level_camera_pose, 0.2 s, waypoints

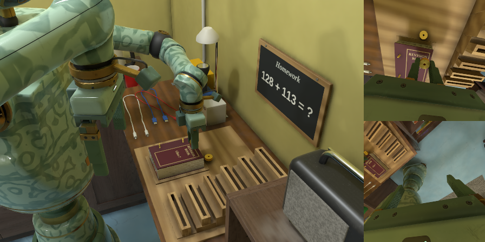R -136 341 440, 0 100 0, -9 0 -100, 110. L 2 630 806, 0 100 -1, 27 0 -96, 23. Base. Camera 738, -3 56 83, 100 5 0
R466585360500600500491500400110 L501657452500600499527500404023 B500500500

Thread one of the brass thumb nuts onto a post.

L498658456500600500566500425018
